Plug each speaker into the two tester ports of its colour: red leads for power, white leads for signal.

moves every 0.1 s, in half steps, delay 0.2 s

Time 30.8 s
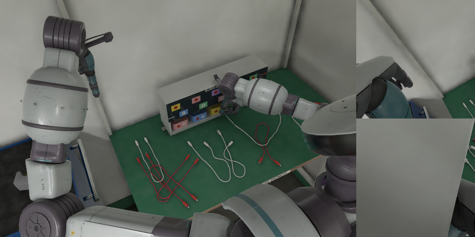C547 R535784521459591492583541538000t524547633i528566635m509554585e627721447 L414644435500600499544499410083t522514652i522374654m508445593e408664329

R500500502t502513493i502488493m500501497
R498500502t503517491i503485491m500501497
R497500504i502484490
Rt503517491i499483489
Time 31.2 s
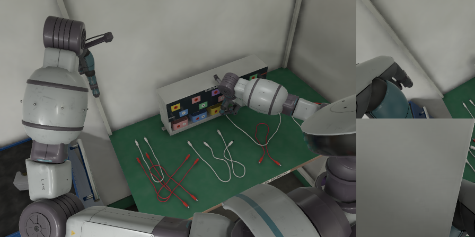C547 R536784521460591492583540537000t524548633i532566636m509555581e627721447 L414644435500600499544499410083t522514652i522374654m508445593e408664329

R495498503m500500499
R495500503
R497498506
R497498508
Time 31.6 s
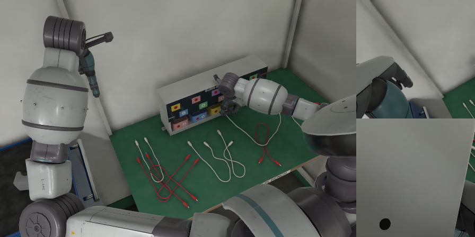C547 R535784522459591492583541537000t521548633i528565636m509556579e627721447 L414644435500600499544499410083t522514652i522374654m508445593e408664329

R495498509
R492498511
R492498515
R492498517
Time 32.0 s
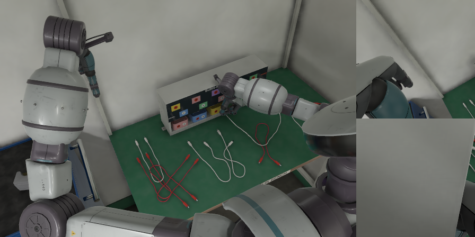C547 R535784522459591492583541537000t521548633i528565636m509555579e627721447 L415643435500600499544499410083t522514652i522374654m508445593e408664329

hold
hold
R495500509
hold
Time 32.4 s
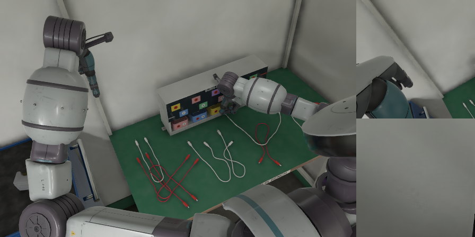C547 R535784523459591492583541538000t521548633i528565636m509555579e626720448 L415643435500600499544499410083t522514652i522374654m508445593e408664329

R500502502
hold
hold
hold
hold
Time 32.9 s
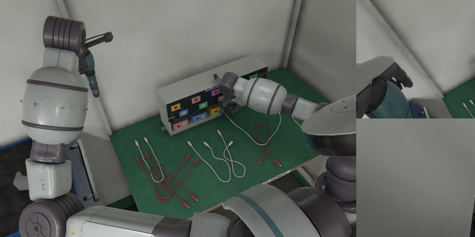C547 R535784523459591492583541538000t521548633i528565636m509555579e626720448 L414644435500600499544499410083t522514652i522374654m508445593e408664329

R500500500
hold
hold
hold
hold
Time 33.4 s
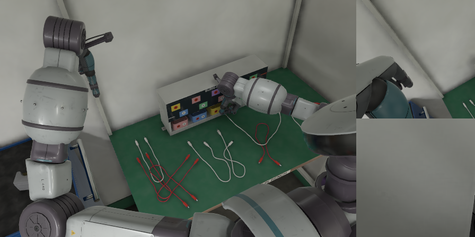C547 R535784523459591492583541538000t522548633i528565636m509555579e626720448 L414644435500600499544499410083t522514652i522374654m508445593e408664329

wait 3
Rt505517490i503483488
R497500504t504513492i502488491m500500502
R495500507t503502497i500500496m500500507
R495498509t502492501i497510499m500498510
Rt502490502i497512500m500500507
Rt501491501i498512501m500500507
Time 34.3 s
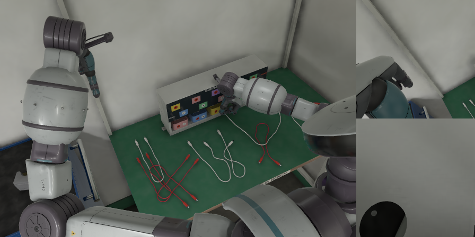C547 R535784522459591492583541537000t522548633i529566635m509555582e626720448 L415644435500600499544499410083t522514652i522374654m508445593e408664329

Ri499505501
Rt500499499i500501500
Ri500499500
R500498498
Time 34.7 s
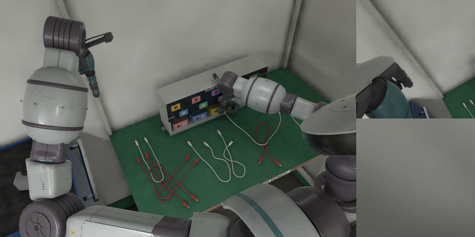C547 R534784524459591492583541538008t524539633i526579635m509554592e625720448 L414644436500600499544499410083t522514652i522374654m508445593e408664329

R501500496
R501500496
R503500496
R505496497
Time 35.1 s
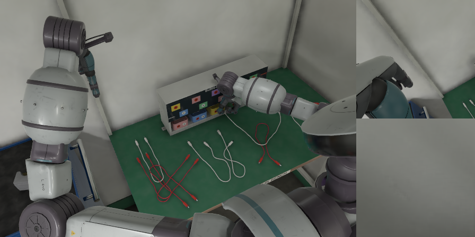C547 R534784523459591492583541538008t524538633i526578635m509555592e625720448 L414644435500600499544499410083t522514652i522374654m508445593e408664329

R506492497
R509482493
R512476488
R517472478500496498500
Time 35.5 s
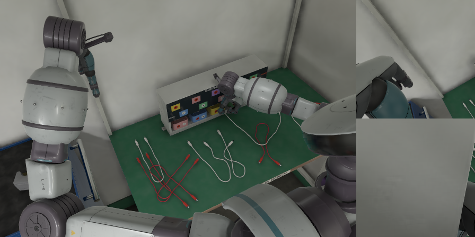C547 R535782523459591492583541538008t524538633i526578635m509555592e627720448 L414644435500600499544499410083t522514652i522374654m508445593e407664329

R523468469502488498500
R528470458504478499500
R531476450505468497500e570490494
R534486446507456495500e576486492
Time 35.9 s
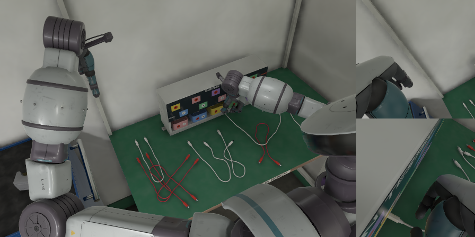C547 R539776517461591491581539543008t524539633i526578635m509555592e633720447 L414644436500600499544499410083t522514652i522374654m508445593e408664329

R536490446509448495500e582482489
R536498446508442497500e587482486
R534504448510440497500e587480482
R534506448512440500500e588478480
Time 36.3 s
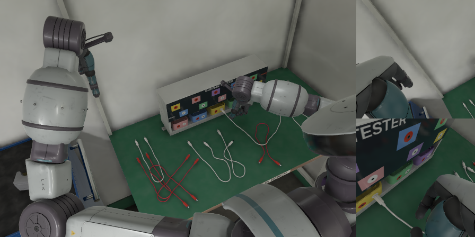C547 R546773507467593486567534566008t524539633i526578635m509555592e649718445 L414644435500600499544499410083t522514652i522374654m508445593e408664329

R534504448512440502500e588472476
R534506446510438503500
R532506448509438505500
R534510448511438506500
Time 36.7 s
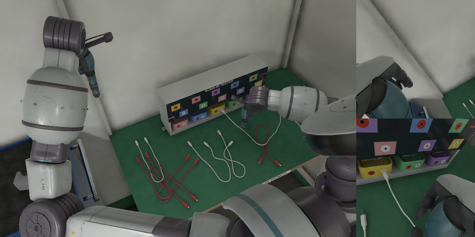C547 R554775494476595481528525593008t524538633i526578635m509555592e667713441 L414644435500600499544499410083t522514652i522374654m508445593e407664329

R533512450511440508500
R533510450509440509500e577454470
R533512450507438511500e570448474
R534514448507438511500
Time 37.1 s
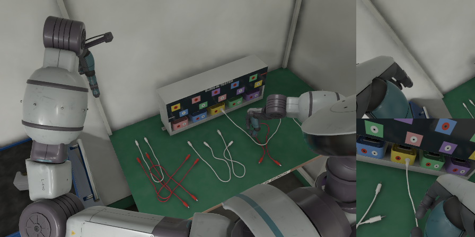C547 R561777483482596480484517597008t524539633i526578635m509555592e684706434 L414644435500600499544499410083t522514652i522374654m508445593e408664329

R534516448506440513500
R531522450504442513500
R531528454502446512500
R526530461501454510500
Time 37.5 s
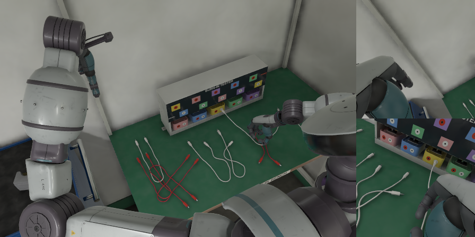C547 R568780472485596478442509581008t524538633i526578635m509555592e697696429 L414644435500600499544499410083t522514652i522374654m508445593e408664329

R521530469499464508500
R513524480499474506500
R510520487499484504500
R505512495499492504500
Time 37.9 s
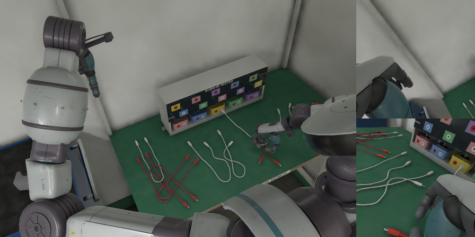C547 R573785464487596475421505561008t524538633i526578635m509555592e702691426 L414644435500600499544499410083t522514652i522374654m508445593e408664329

hold
hold
hold
R497504494
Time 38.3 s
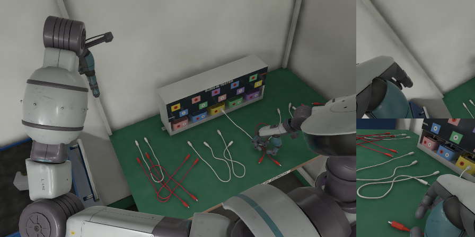C547 R574788463486596474416502555008t524539633i526578635m509555592e703691426 L414644435500600499544499410083t522514652i522374654m508445593e408664329

R494508487
R487516478498502498500
R484520473498504498500
R484522473
R489522480
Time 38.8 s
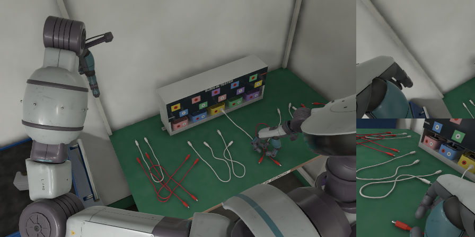C547 R573789460487596474417503555008t524539633i526578635m509555592e702692426 L414644435500600499544499410083t522514652i522374654m508445593e408664329

R493520491
R498518498
R500512500
R500508500e497498504
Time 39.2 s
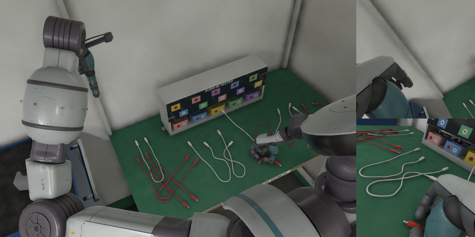C547 R570794456487596474417504556008t524539633i526578635m509555592e700696426 L414644435500600499544499410083t522514652i522374654m508445593e408664329

hold
hold
hold
Rt500503501i500497501
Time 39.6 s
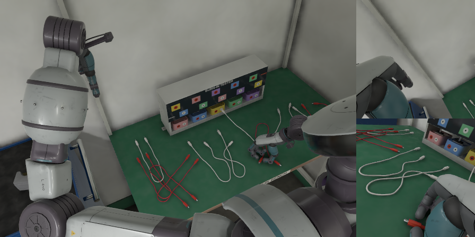C547 R570795456486596474417503556007t524539633i526578635m509555592e700696426 L414644435500600499544499410083t522514652i522374654m508445593e408664329

R502504498t500504501i500496501
hold
R502504500t500503500i501495500
R500504500t500503500i501495500
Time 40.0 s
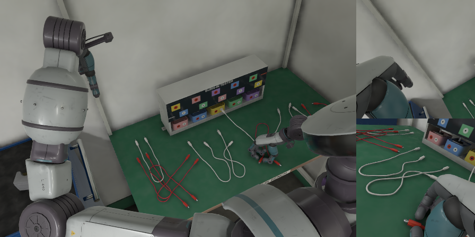C547 R570795456486596474417503556004t524541633i526576635m509555592e700696426 L414644435500600499544499410083t522514652i522374654m508445593e408664329

Ri501495500
Rt500498500i499500500
Rt500504497i500496497m500500499
Rt501511495i502490494m500499496
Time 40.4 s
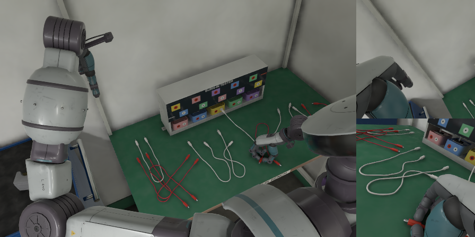C547 R570795456486596474417504556000t524543633i527571635m509555592e700696426 L414644435500600499544499410083t522514652i522374654m508445593e408664329

Rt502516492i503486492
R500500502t502514493m500500496
Rt502515493i502486492m500500496
Rt501511495i500489495m500500496
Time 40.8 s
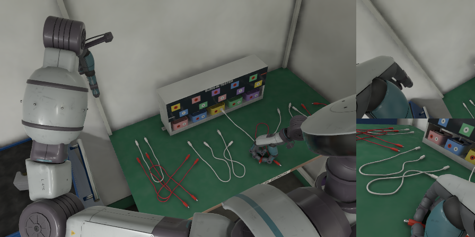C547 R570795456487596474417504556000t525545632i528569634m509554589e700696426 L414644435500600499544499410083t522514652i522374654m508445593e408664329

R500500500t501507497i499493497m500500496
Rt501506498i498494498m500500496
Ri501493497m500500496
Rt502507497m500500496
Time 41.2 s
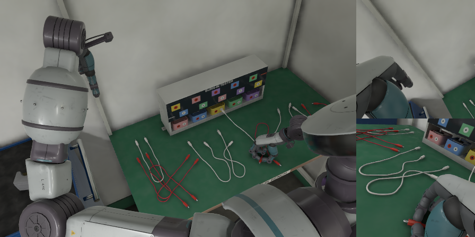C547 R570795456487596474417504556000t524545632i528569635m509554584e700696426 L414644435500600499544499410083t522514652i522374654m508445593e408664329

R500500500t502509496i502492496m500501497
R500496500t502511495i502490495
R500488502500502500500t502510495i501491495m500502499
R499480506500506498500t501506497i500494497m500501499
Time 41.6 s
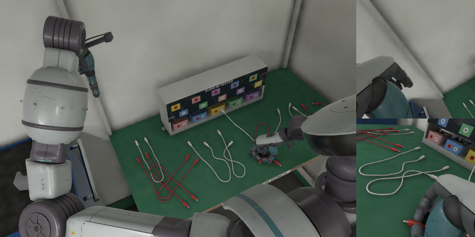C547 R570795456487596474417504556000t524545633i528569635m509554579e700696426 L414644435500600499544499410083t522514652i522374654m508445593e408664329

R498468514498512498500
R495462523496520497500
R495458538497532495500
R491462547495542493500
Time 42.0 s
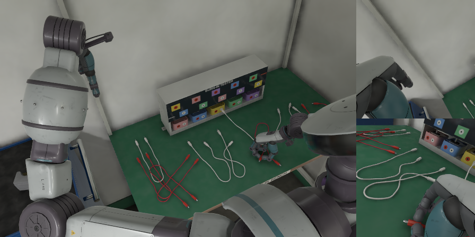C547 R570791457486596474420505560000t524545633i528569635m509556578e701695426 L414644435500600499544499410083t522514652i522374654m508445593e408664329

R490468555493550493500t502508496i501492495m500500501
R489478561493554493500t502510496i501491495
R489486563493558495500t502511495i502489494
R489492565493560495500t502513494i502488493e466532515
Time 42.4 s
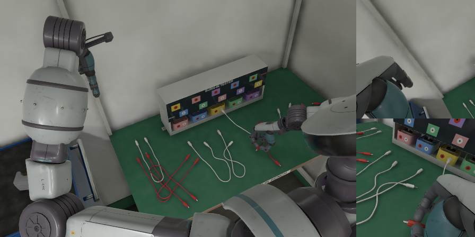C547 R568783467482595474440511580000t524545633i528569635m509556578e700696426 L414644435500600499544499410083t522514652i522374654m508445593e408664329

R487494565491560495500t503514493i503486492
R487494565490560497500t503515492i503486491
R487496563490560497500
R487498561490560499500
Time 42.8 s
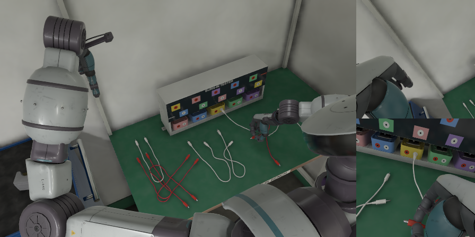C547 R566780480475594477479518596000t525545633i527569635m509556579e693703429 L414644435500600499544499410083t522514652i522374654m508445593e408664329

R487498561490562499500
R487498563490562501500t501516492i502484491e440532522
R485498563492560501500e438528524
R485498563492560503500e434528521
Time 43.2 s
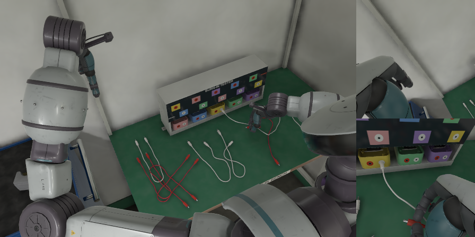C547 R563779494466592482522526594000t525545633i529569635m509556579e682711433 L414644435500600499544499410083t522514652i522374654m508445593e407664329

R485502561492560503500
R485504561493558505500
R486512559493554505500t502517491i503483490
R486518555495550505500
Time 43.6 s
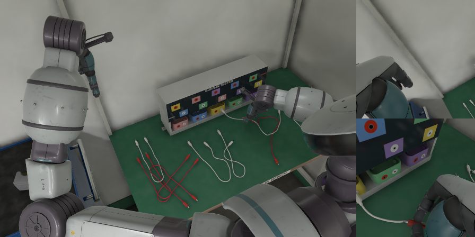C547 R560778507458590493559533574000t524545633i527569636m509556579e669717437 L414644435500600499544499410083t522514652i522374654m508445593e408664329

R487520547497542504500
R491522537497532504500e456512508
R492520525500520502500
R496514516500512502500
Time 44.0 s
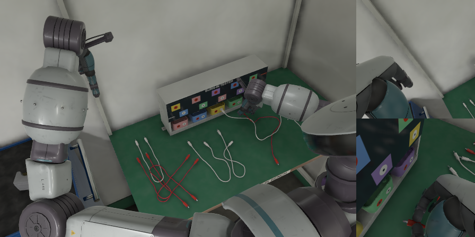C547 R557781518453588504578539550000t524545633i530569636m509556579e656723439 L414644435500600499544499410083t522514652i522374654m508445593e408664329

R499510506500506500500t502516492i501485491m500500499
Rt502512494i500488493
Rt501508496i501492495
hold
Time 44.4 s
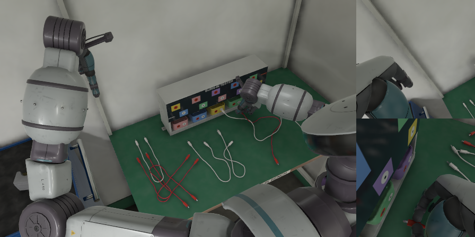C547 R556785523453588510583541538000t524546633i528569636m509556579e652724440 L414644435500600499544499410083t522514652i522374654m508445593e408664329

R498500500
R493498509502504500500
R487498520504510503500
R481498532506514503500
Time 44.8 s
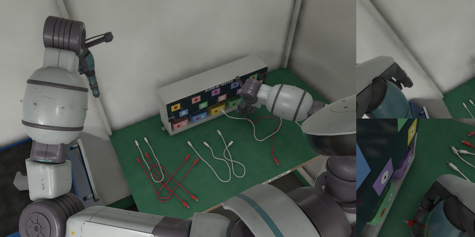C547 R556785523453588510583540538000t524545633i528569636m509556578e651724440 L414644435500600499544499410083t522514652i522374654m508445593e408664329

R479498535506514503500
R481496532504510501500
R489498523
R494500515
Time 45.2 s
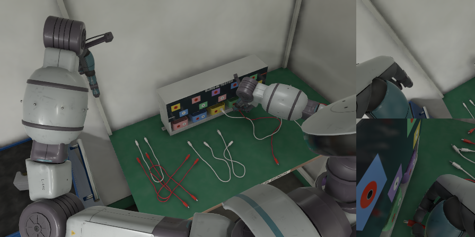C547 R553784528453587515585541533000t524545633i528569636m509556578e645725441 L414644435500600499544499410083t522514652i522374654m508445593e408664329

R495500509
R497500508502500500500
R497498506t501509496i501490495m500500501
R497500506t502510495i502489493
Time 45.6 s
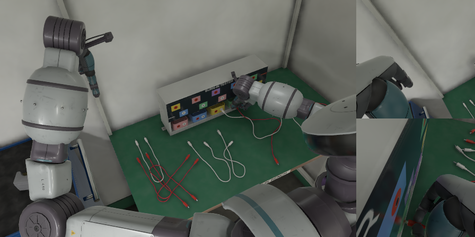C547 R551784533453587518586540531000t524545633i528569636m509556578e641724442 L414644435500600499544499410083t522514652i522374654m508445593e408664329

Rt503512494i503487492
Rt503514493i503486491
Rt503515492i503484490
Rt503517491i502483489
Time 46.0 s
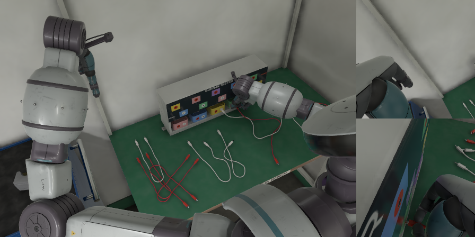C547 R551784533453586518586540531000t523545633i527569636m509556579e641724442 L414644435500600499544499410083t522514652i522374654m508445593e408664329

hold
hold
hold
hold
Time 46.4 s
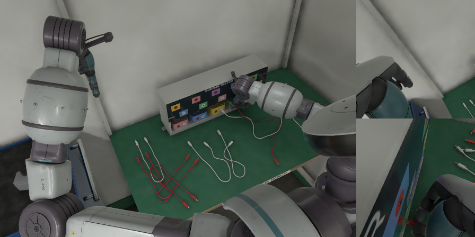C547 R550784534453586519586540531000t523546633i527569636m509556579e641724442 L414644435500600499544499410083t522514652i522374654m508445593e408664329

hold
R497498504
R497498506
R497498508
R497498510
R494500511
R494500515
R494498515
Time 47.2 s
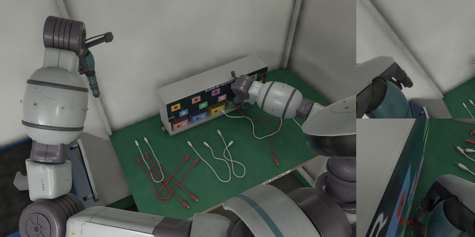C547 R550784534453586518586540531000t523546633i527569636m509556579e640724442 L415643435500600499544499410083t522514652i522374654m508445593e408664329

R494498515
Re495492509
hold
hold
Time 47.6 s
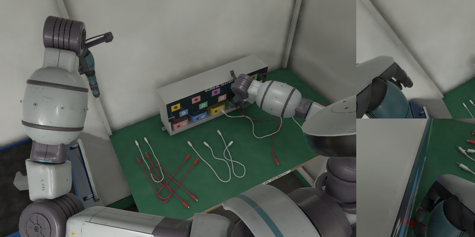C547 R550784535453586518586540531000t522546633i527569636m509556579e639724443 L414643435500600499544499410083t522514652i522374654m508445593e408664329

hold
R500502502
hold
hold
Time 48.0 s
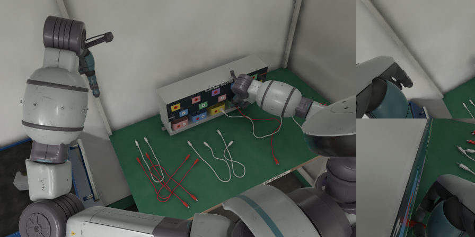C547 R550784535453586519586540531000t522546633i527569636m509556579e640723444 L415643435500600499544499410083t522514652i522374654m508445593e407664329

hold
R500500500500500500500
hold
hold
R500500502
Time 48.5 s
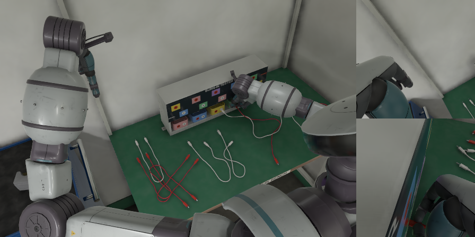C547 R550784535453586519586540531000t523546633i527569636m509556579e640724443 L414644435500600499544499410083t522514652i522374654m508445593e407664329

R500500500
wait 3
Rt502513493i503486491
R497500506t501505498i501494497
R497500510t500499500i499500500
R496500512i499501500
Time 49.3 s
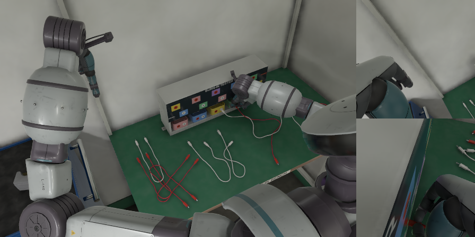C547 R550784535453586519586540531000t523546633i528569636m509556579e640724443 L414644435500600499544499410083t522514652i522374654m508445593e407664329

Rt501499500i500501500
Rt500499500i500502500
Rt500497500i500503500
Rt500492501i499509500m500499503
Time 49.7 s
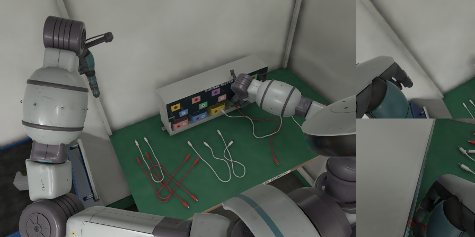C547 R550784536453586519586540531000t523545633i527570636m509556579e639723444 L414644435500600499544499410083t522514652i522374654m508445593e408664329

Rt501491501i499507499m500498508
Rt501496500i499504499m500498509
Rt501501500m500500509
R500500498
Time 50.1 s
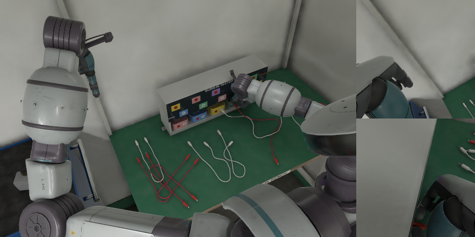C547 R549784536453586519586540531008t523538633i526578636m509555582e639723444 L414644435500600499544499410083t522514652i522374654m508445593e407664329

R501500496m500501504
R503498496
R503498496
R505494497
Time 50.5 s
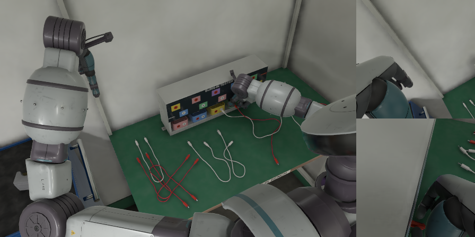C547 R550784536453586519586540531008t524539633i526578635m509554592e639724444 L414644435500600499544499410083t522514652i522374654m508445593e407664329

R507490495
R509480491
R514474486498498500500
R529468482500496498500
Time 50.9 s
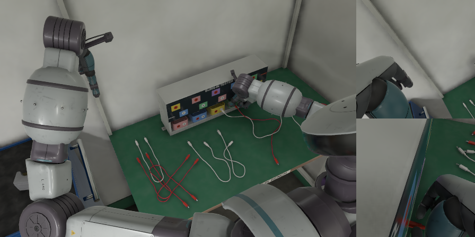C547 R550783535453586519586540531008t524539633i526578635m509555593e641723443 L414644435500600499544499410083t522514652i522374654m508445593e407664329

R545466480501494496500
R567472481501488492500e572478494
R587476484504484488500e586470490
R606488491504478484500e599464484
